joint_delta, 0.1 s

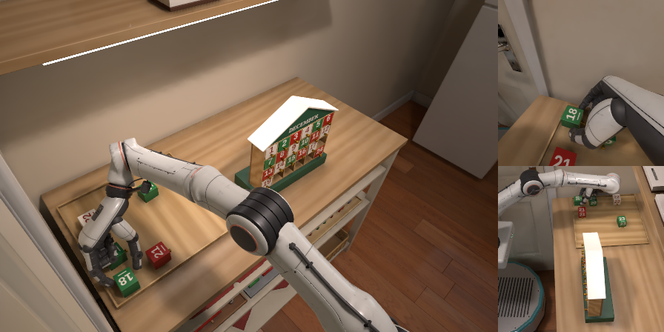R joints -17 55 53 5 113 -111, 585 332 45, -50 -5 -87, -9 100 -1, 31, tips 21 30 177, 21 103 178, 9 61 105, -14 57 94, -30 56 85. Torso joints 448. Base. Camera 89 345 852, 55 -44 -71, -58 -81 6

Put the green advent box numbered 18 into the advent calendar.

R501500501500500499501t500500500i500500500m500500500r500500500l500500500 B500500500
